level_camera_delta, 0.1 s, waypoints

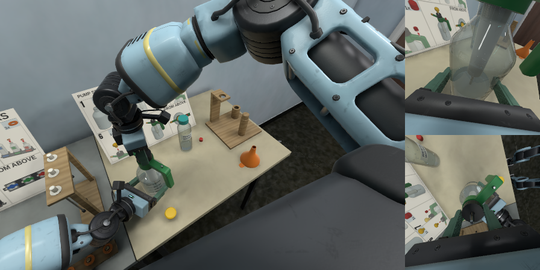R -175 416 306, 0 100 1, 39 1 -92, 46. L -175 579 303, 42 36 83, 90 -1 -44, 91. Base. Head -24 47. Camera 1384, 0 74 68, 100 0 0

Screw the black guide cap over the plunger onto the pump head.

R499501502501509500510 L499500500500500500493 B500501500 E504500
